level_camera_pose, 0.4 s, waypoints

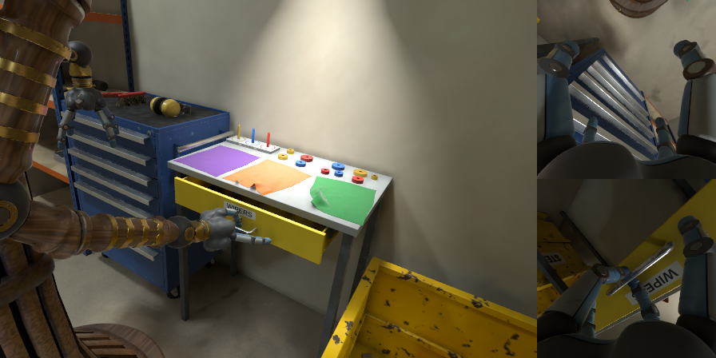R -55 592 900, 49 42 77, 22 -91 36, 0, tips 0 -5 176, 116 0 177, 0 8 174, -116 0 177. L -615 392 1121, 0 100 0, -43 0 -90, 195, tips 0 110 179, 110 0 179, 0 -110 179, -110 0 179. Base. Camera 1342, 3 41 91, 100 -8 0
R486648475549542577522409536000t500500500i500500500m500500500r500500500 L346598530500600500457500410195t500500500i500500500m500500500r500500500 B500500500

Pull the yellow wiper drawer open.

R469648448548542577522409536000t500519485i501500500m500476481
